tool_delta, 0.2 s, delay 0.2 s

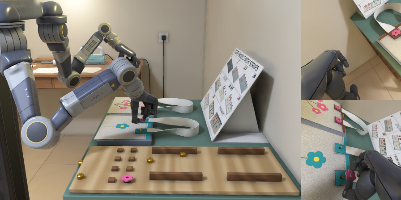R -36 412 1040, 0 100 0, 53 0 85, 15, tips 17 26 106, 17 67 108, 6 44 67, -10 41 60, -22 41 54. L -118 345 1599, 0 100 0, -100 0 5, 30, tips 16 -16 107, 16 -78 108, 6 -44 74, -10 -40 66, -21 -39 60. Base. Camera 473, 0 30 95, 100 1 0

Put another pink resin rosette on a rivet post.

R540584505499500500497t500501499i500497499m500500500l500500500 L500500500500500500501t500501500i500500500m500500499r500500500l500500500 B500500500
